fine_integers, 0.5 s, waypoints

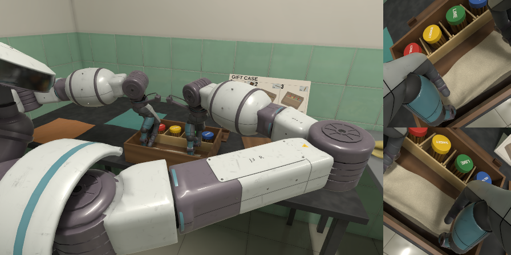R 640 -257 854, -41 -1 -91, 91 1 -41, 10, tips 21 36 153, 23 80 155, 9 54 93. L 654 -65 854, -41 6 -91, -90 14 41, 10, tips 21 -37 153, 23 -80 155, 9 -54 93. Base. Camera -124 -430 1334, 88 20 -43, 23 -97 3
63993,-25719,85361,-19749,-20055,4274,1017,2114,3647,15324,2315,7972,15477,891,5438,9307,65380,-6523,85405,18424,-21463,-4621,989,2139,-3665,15320,2312,-7966,15507,871,-5422,9314,0,0,0

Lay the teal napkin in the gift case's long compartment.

65520,-25830,93160,-20830,-21104,2522,1050,2107,3626,15327,2297,8070,15505,890,5439,9231,66995,-6640,93241,19365,-22551,-2663,1014,2130,-3626,15342,2291,-7935,15498,868,-5429,9243,0,7,0
